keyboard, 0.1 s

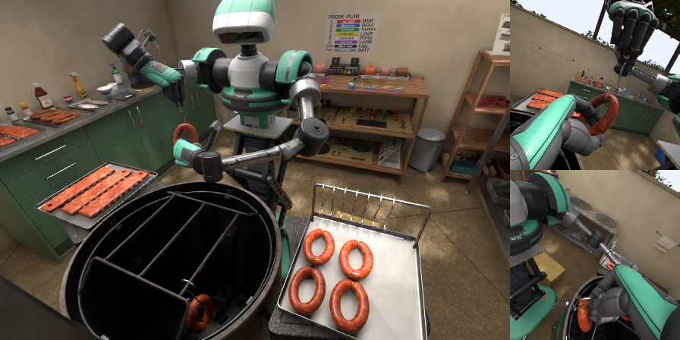R -250 257 777, 8 98 18, 95 -2 -32, 0, tips 11 41 124, 17 48 125, 6 45 63, -10 43 56, -22 41 51. L -225 393 735, 0 43 90, 95 28 -13, 20, tips 15 -29 125, 23 -65 125, 7 -63 125, -11 -43 56, -22 -42 51. Base. Camera 1566, -3 56 83, 100 6 0

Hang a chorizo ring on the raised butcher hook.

L> x14
